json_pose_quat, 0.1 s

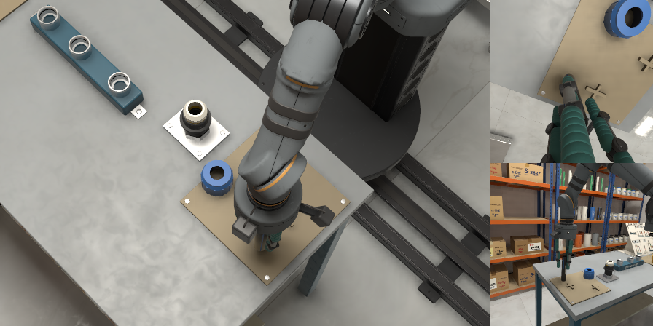R 545 212 93, -1 0 -100, -35 -94 0, 42. Camera 882 445 1404, -28 -24 -93, -70 71 3
{"arm": {"position": [0.545, 0.212, 0.093], "rotation": [0.001, -0.984, 0.176, 0.004], "gripper": 0.042}}

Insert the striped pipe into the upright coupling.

{"arm": {"position": [0.545, 0.212, 0.088], "rotation": [0.002, -0.984, 0.176, 0.002]}}
